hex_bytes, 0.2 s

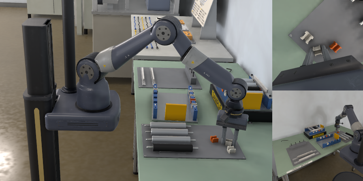R 391 741 1233, 0 100 0, -94 0 33, 29. Base. Camera 756, 2 40 92, 100 -4 0

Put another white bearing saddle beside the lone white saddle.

800800800800800800FF5800800800
